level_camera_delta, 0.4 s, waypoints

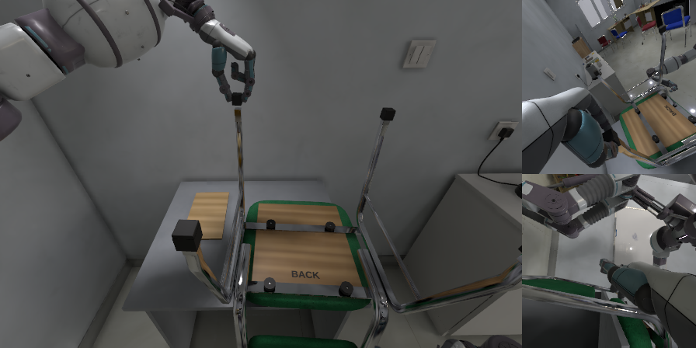R 320 701 213, -69 37 62, -72 -33 -61, 0, tips 83 118 98, 33 101 130, 7 105 137. L -64 166 599, 0 100 0, -100 0 2, 8, tips 22 -38 153, 24 -77 155, 9 -56 78. Base. Head 0 35. Camera 1397, 0 58 81, 100 0 0

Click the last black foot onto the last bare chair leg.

R500500500t501500500i500500500m500500500 L500511500500500500492t505472490i504528489m500500500 B500500500
